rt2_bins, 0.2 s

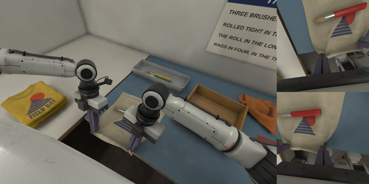R 279 124 27, -29 16 -94, -18 -98 -11, 2. L 278 304 27, -33 -8 -94, -10 -99 12, 2. Base. Head 25 48. Camera 141 34 523, 61 28 -74, 42 -91 0

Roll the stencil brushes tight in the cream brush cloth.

0 123 129 125 129 132 128 248 122 129 126 130 132 128 247 128 128 128 128 128
